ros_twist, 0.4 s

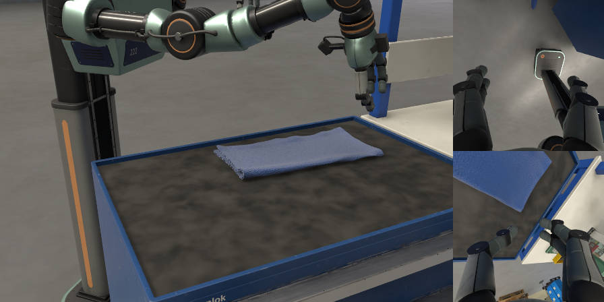R 750 -201 1102, 24 38 -89, 12 90 42, 36, tips 0 -27 146, 12 25 147, -12 26 147. L 314 327 1220, 0 0 -100, 0 -100 0, 126, tips 0 75 145, 12 -74 147, -12 -74 147. Camera 785 -1105 1350, -33 86 -39, 94 35 -1

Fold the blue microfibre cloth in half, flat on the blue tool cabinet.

finished: true
